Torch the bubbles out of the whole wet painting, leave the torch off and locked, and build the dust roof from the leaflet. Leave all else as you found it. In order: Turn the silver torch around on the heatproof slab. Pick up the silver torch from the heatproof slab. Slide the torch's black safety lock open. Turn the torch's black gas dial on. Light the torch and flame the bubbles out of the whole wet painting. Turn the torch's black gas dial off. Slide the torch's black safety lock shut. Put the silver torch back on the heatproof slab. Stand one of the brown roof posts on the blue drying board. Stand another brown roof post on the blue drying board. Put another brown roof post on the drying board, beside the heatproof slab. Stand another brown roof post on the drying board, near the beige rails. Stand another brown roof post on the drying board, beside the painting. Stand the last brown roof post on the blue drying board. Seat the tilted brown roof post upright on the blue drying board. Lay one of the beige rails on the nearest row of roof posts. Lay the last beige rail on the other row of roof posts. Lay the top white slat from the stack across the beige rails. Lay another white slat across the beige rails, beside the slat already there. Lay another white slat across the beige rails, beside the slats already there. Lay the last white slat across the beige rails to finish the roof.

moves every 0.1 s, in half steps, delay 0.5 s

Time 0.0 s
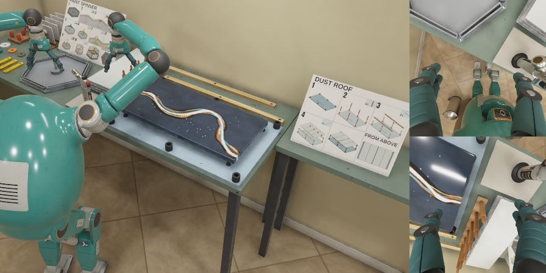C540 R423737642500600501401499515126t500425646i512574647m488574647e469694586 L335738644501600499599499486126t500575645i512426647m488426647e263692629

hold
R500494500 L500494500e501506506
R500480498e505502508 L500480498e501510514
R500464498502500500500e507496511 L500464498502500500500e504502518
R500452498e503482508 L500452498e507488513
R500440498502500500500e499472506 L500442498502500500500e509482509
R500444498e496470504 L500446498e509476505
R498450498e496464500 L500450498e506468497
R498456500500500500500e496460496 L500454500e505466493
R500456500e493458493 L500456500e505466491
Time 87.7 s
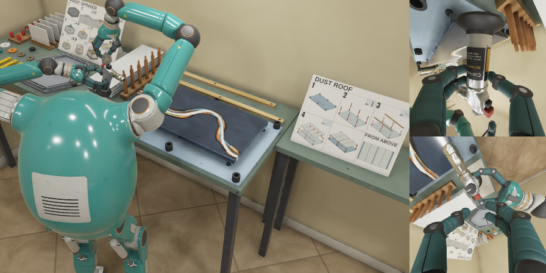C540 R410703622469593521417484447026t500478645i512521646m488520646e496665584 L404736621590537523487474596032t500524645i512475646m488475646e283724582

B512521505
B510519504
B508516503
B507513503
B506510502
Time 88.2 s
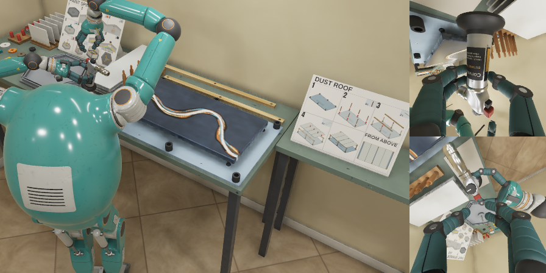C540 R392703632468593521418484445026t500478645i512521646m488520646e478665596 L386736631589537525484474595032t500524645i512475646m488475646e266724589

B504508501
B503505501
hold
hold
hold
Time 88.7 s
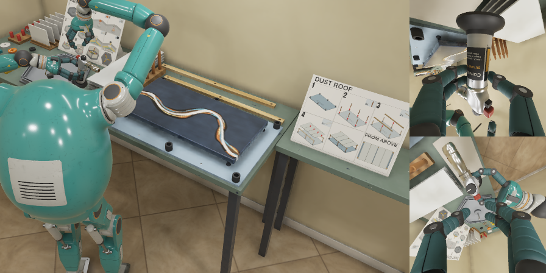C540 R381703638468593520419484444026t500478645i512521646m488520646e468665603 L375736637589537526483474595032t500524645i512475646m488475646e255724593

R512498501 L504510496495502494500
R526494503 L503524492491504489500
R553490507 L509546487486506479500
R577486507t500495500i500505500m500505500 L516560482481508472500
R594490495500496498500t500487500i500513500m500514500 L516570480477510468500
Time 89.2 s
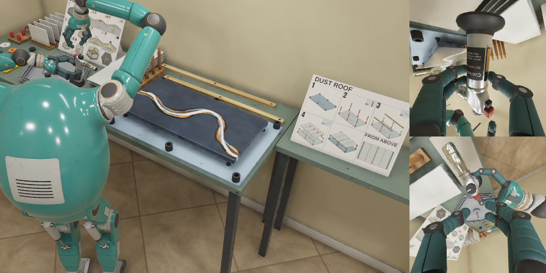C540 R378703639468593520419484444026t500478645i512521646m488520646e466665605 L373736639589537526483474595032t500524645i512475646m488475646e253724594

R599496482499492494500t500481500i500519500m500520500 L514564481479508470500
R597502466497490492500 L511552485486506477500
R594508453497488490500t500491500 L505536491493504487500
R591512445497486490500 L502528496
R589514443497484488500 L502526498
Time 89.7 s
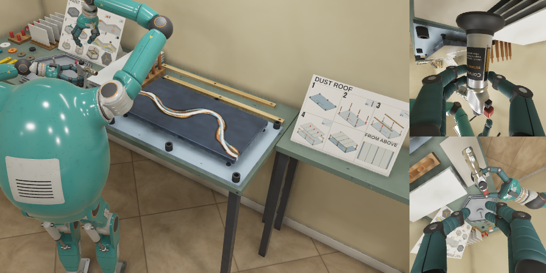C540 R389701640468593520419484444027t500477645i512522646m488521646e474667601 L375745636595526519484486598032t500524645i512475646m488475646e254736590

R587516443495484488500e552510433 L502522500500500500500
R585516441495486488500 L500518500
R587514441497486488500 L500510500
R587516441497484488500 L500504498t500476490i500519493m500520493
R587516441495484488500 Lt500491497i500507498m500507498
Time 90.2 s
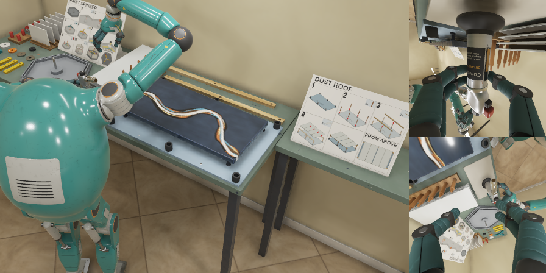C540 R415702630472595516424489436065t500458645i512540646m488540646e493671587 L377758633599511512488501599032t500524645i512475646m488475646e261757581

R587516443495484488500 Lt500501500i500499500m500499500
R587514443497486488500 Lt500502500i500498500m500498500
R587514441497486488500 Lt500503500i500497500m500497500
R587514441497484488500 Lt500503500i500496500m500496500
R587514441497484490500e505522409 Lt500512500i500489500m500489500
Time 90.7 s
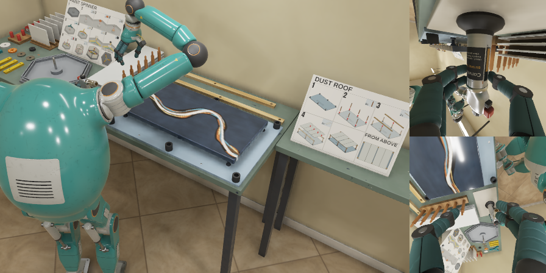C540 R439707614480598510433494426065t500458645i512540646m488541646e506675566 L377762633599511512488501599032t500525645i512475646m488475646e262760579

R587516441495486490500 Lt500512500i500489500m500489500
R585516443497486488500 Lt500509500
R579514448497486488500
R570512453497486490500e483508429
R551508465497490492500e480496444
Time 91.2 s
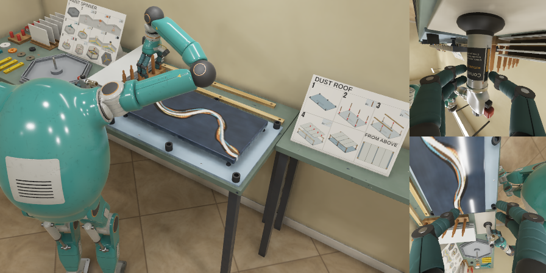C540 R463711598489599505444498417066t500458645i512540646m488541646e512680541 L377762633599511512488501599040t500529646i512472647m488472647e262760579

R532504479e482488464
R515502492500498498500e490492483
hold
hold
hold
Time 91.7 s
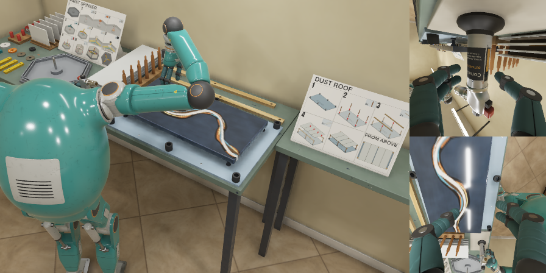C540 R483715584497600501455499411066t500458645i512540646m488541646e510685518 L377762633599511512488501599061t500540646i512461647m488462647e262760579

Rt500496500i500504500m500504500 L488498499500500502500
Rt500488500i500513500m500512500 L472494497498500504500
Rt500481500i500521500m500520500 L453488493499498506500
Rt500475500i500524500m500525500 L439484490501498508500
Rt500479500i500519500m500521500 L433482489499498510500
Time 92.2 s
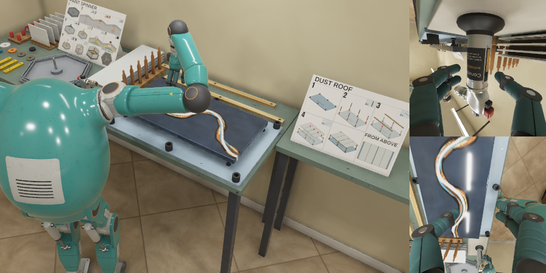C540 R489716580499600500458500409066t500458645i512540646m488541646e507684513 L377762633599511512488501599061t500540646i512461647m488461647e262760579

Rt500488500i500512500m500514499 L439478490497496514500t500496500i500504500m500504500
Rt500495500i500508499 L455460492496492522500t500488500i500512500m500512500
Rt500496500i500504500m500502500 L476444496493488531500t500488500i500512500m500512500
Rt500498500 L494436499492486537500t500492500i500508500m500508500e476342543
L504436500492484537500t500491498i500507499m500507499
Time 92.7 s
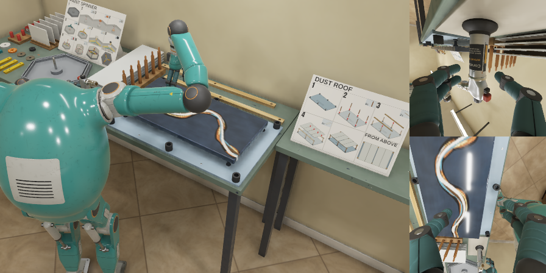C540 R489716580499600500458500409103t500439646i512560647m488560647e507684513 L368760631598516513486500599061t500540646i512461647m488461647e254754575

L512436503488482539500t500496500i500503500m500503500
L521442508484482542500t500492498i500506499m500506499e538446577
L534444517482480544500t500501500i500501500m500501500
L546450520480480544500
L554452521478480546500t500503501
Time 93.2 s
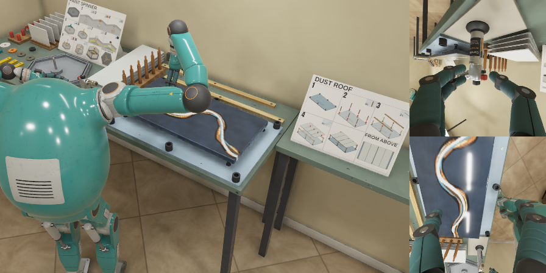C540 R489716580500600500458500409126t500425646i512574646m488574646e507683513 L358750630591536519480501598041t500530646i512471647m488471647e243723577

L558460520476482547500
L562462522476482547500
L569464523478482546500
L577474527480484542500t500499500m500501500
L591488531483486536500t500490498i500506499m500507499
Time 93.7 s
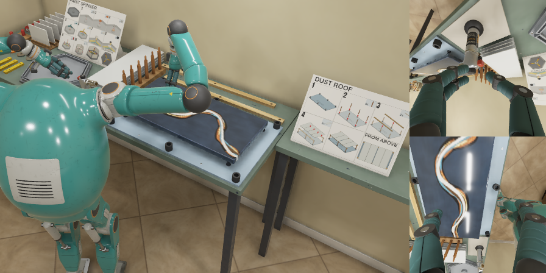C540 R489716580500600500458500409126t500425646i512574647m488574647e507684513 L364734632564573524462503592030t500524645i512476646m488476646e256706600

L600504536490490525500t500498500i500501500m500501500
L600518538495496513500t500490497i500508498m500508498
L598528539t500502501i500500501m500499501
L596532539i500500501m500499501
L590532535502500498500
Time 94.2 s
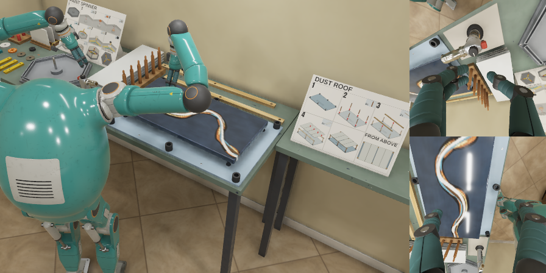C540 R489716580500600500458500409126t500425646i512574647m488574647e507683513 L379726638527595514447502585032t500525645i512476646m488476646e297690624

L577534531
L554530523t500501500
L527528513
L511522505
L502512502
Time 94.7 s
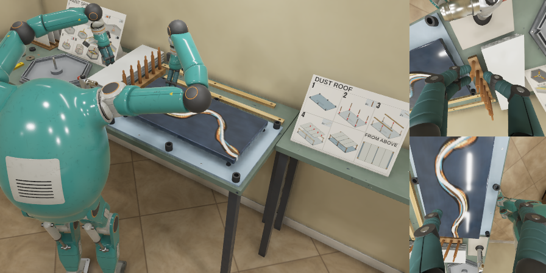C540 R489716580500600500458500409126t500425646i512574647m488574647e507684513 L408730648510599507442500582023t500520645i512480646m488480646e332688625

hold
hold
hold
hold
hold
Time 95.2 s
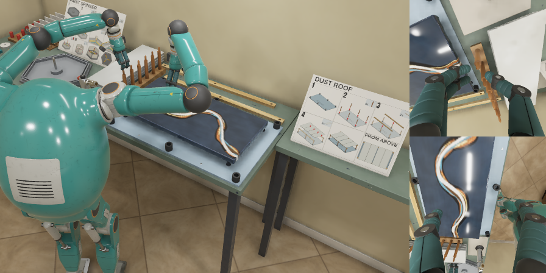C540 R489716580500600500458500409126t500425646i512574647m488574647e507684513 L420738653511599508442500582025t500522645i512479647m488479647e346691622

hold
L500510502
L501522506498500500500
L501538506
L501552506498500500500
L500558504
L500554500
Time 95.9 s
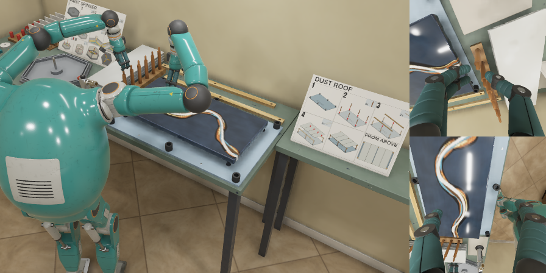C540 R489716580499600500458500409126t500425646i512574647m488574647e507684513 L420738653511599508442500582025t500522645i512479647m488479647e345692622

L500542498
L500528500
L500514500
hold
hold
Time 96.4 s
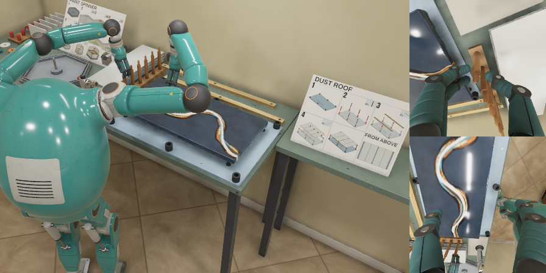C540 R489716580499600500458500409126t500425646i512574647m488574647e507684513 L421750655511599507442501582025t500522645i512479647m488479647e345698623

Lt500496500i500504500m500504500
Lt500492500i500507500m500507500
Lt500497499i500503499m500503499
Lt500498500i500503500m500503500
Lt500496500i500505500m500505500
Lt500497501i500504501m500504501
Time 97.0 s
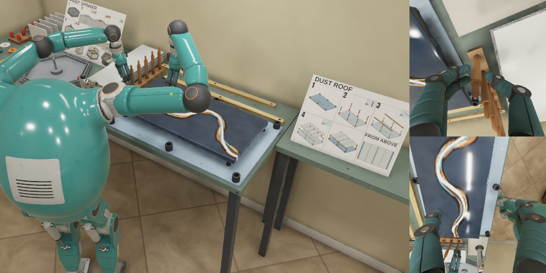C540 R489716580499600500458500409126t500425646i512574647m488574647e507684513 L420756654511599507442501582025t500522645i512479647m488479647e345701624

Lt500496500i500505500m500505500
Lt500499499i500501499m500501499
Lt500495497i500503498m500503498
Lt500492496i500504497m500505497
hold
Li500505499m500506498
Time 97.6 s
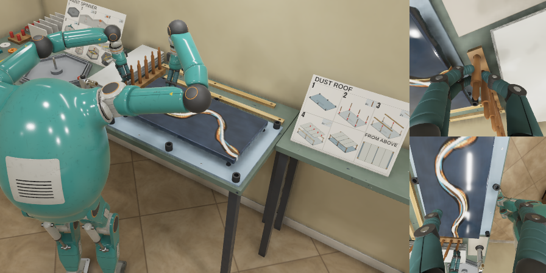C540 R489716580499600500458500409126t500425646i512574647m488574647e507684513 L420756654511599507442501582011t500515645i512487647m488486647e345701624

Li500504499
hold
hold
L500490500
L500476500
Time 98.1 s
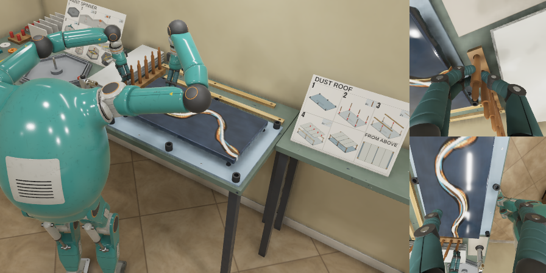C540 R489716580499600500458500409126t500425646i512574647m488574647e507684513 L420756654511599507442501582008t500513644i512488645m488487646e345701624

L500460500
L500446500
L500432500
L502422500
L502420500
L500428498
L500446500
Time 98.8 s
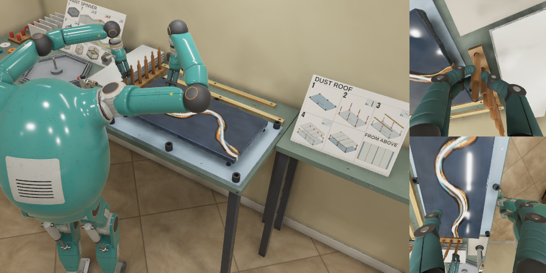C540 R489716580499600500458500409126t500425646i512574647m488574647e507684513 L420751654511599507442501582008t500513644i512488646m488487646e345699623

L500468500
L500486500
hold
hold
hold
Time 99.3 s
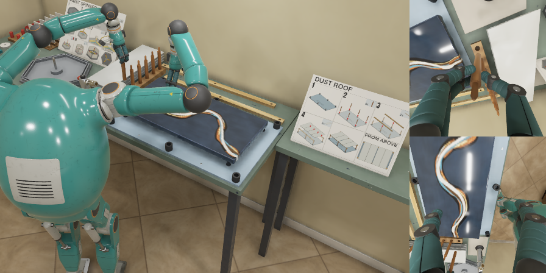C540 R489716580499600500458500409126t500425646i512574647m488574647e507684513 L420729654511599507442501582008t500513644i512488646m488487646e348688620

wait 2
B500498498
B498495493
B497491488
B496487484
B494483480
L502500500 B493480475
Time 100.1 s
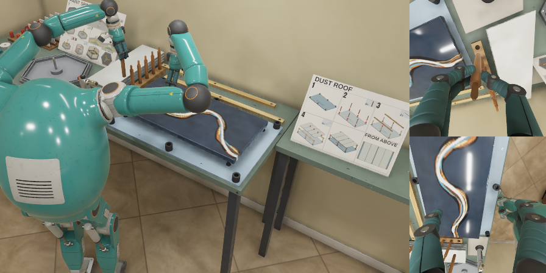C540 R489716580499600500458500409126t500425646i512574647m488574647e507684513 L421726654511599507442501582008t500513644i512488646m488487646e348685619

B492477470
B491474467
B490471464
B489469461
B488467458
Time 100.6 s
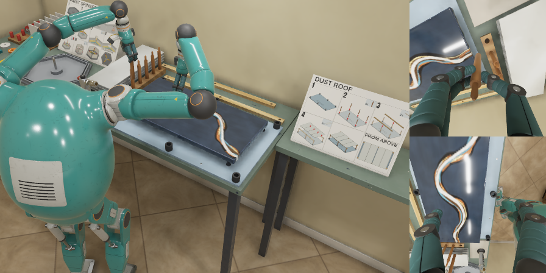C540 R497716572500600500453500411126t500425646i512574647m488574647e512684504 L432727650512599506446501584008t500513644i512488646m488487646e358685618

B488465456
R500500498 B487464455
B487463454
B487462453
B486462452
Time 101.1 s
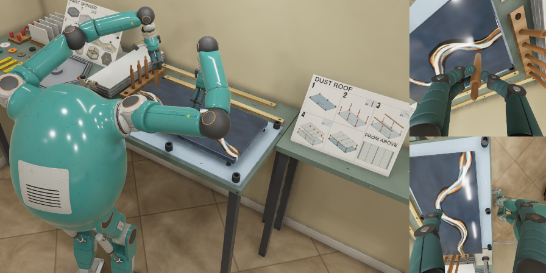C540 R517716547500600500441500419126t500425646i512574647m488574647e521684480 L464727634512599504459501591008t500513644i512488646m488487646e384685614

B486463452
B487463453
B487464454
B487465456
B488467458
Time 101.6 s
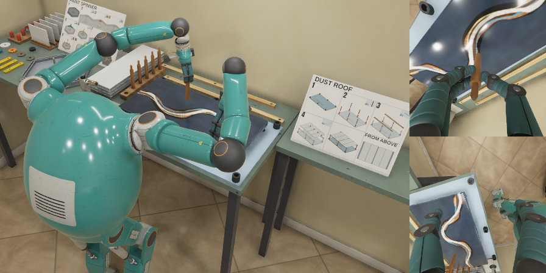C540 R535716516500600501429500429126t500425646i512574647m488574647e529684447 L497726610513599502474501597008t500513644i512488646m488487646e417685602

B489469461
B490471464
B491474468
B493477471
B494481475
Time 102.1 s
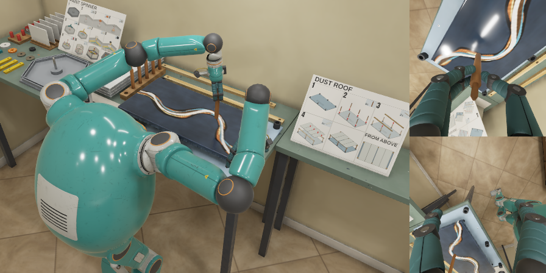C540 R549716480500600501418500443126t500425646i512574647m488574647e531684412 L528727579513599500492501600008t500513644i512488646m488487646e448685585

B495484480
B496488485
B497491489
B498495493
Lt500494498m500507497
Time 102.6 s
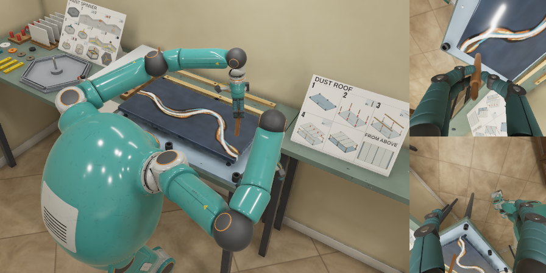C540 R556716450500600501411500454126t500425646i512574647m488574647e529684386 L548726552513599499505501600008t500513644i512488646m488487646e469685568

hold
hold
hold
hold
hold
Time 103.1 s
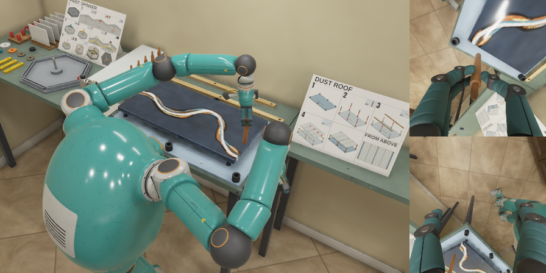C540 R557716438500600501409500459126t500425646i512574647m488574647e527684376 L554726540513599498510501599008t500513644i512488646m488487646e477685561

hold
L497502490500502500500
L491506475500506500500
L483510451500510500500
L477514432500514498500
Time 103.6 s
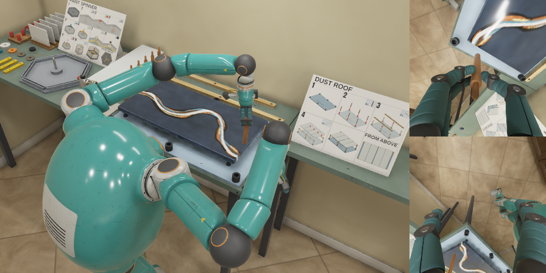C540 R557716439500600501409500459126t500425646i512574647m488574647e527684376 L554726540513599498510501599008t500513645i512488646m488488646e477685561

L476520418500516498500
L476528418500516500500
L480540438500514500500
L488550463500508500500
L494546484500504500500
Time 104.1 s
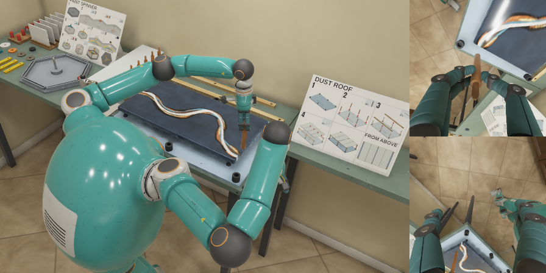C540 R557716439500600501409500459126t500425646i512574647m488574647e527684376 L552728532513599497516501599008t500513645i512488646m488488646e477686561

L498532496
L500516500
hold
hold
hold
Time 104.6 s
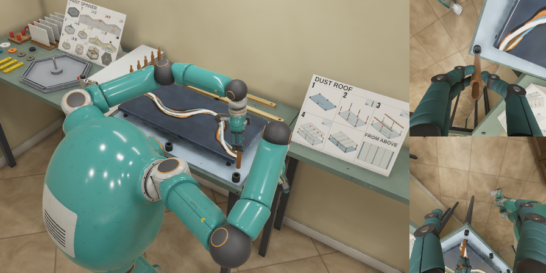C540 R557716438500600501409500459126t500425646i512574647m488574647e527684376 L547738516513599496527500596008t500513645i512488646m488488646e478690560

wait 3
L500510502500500502500
L500520502500500504500
L502524502500500504500
L502522500
L500520500500500502500
L500516500
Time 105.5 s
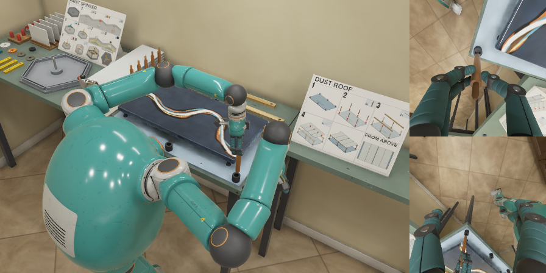C540 R557716439500600501409500459126t500425646i512574647m488574647e527684376 L547741516513599496527500596008t500513645i512488646m488488646e478692561

hold
L500502500
hold
hold
hold
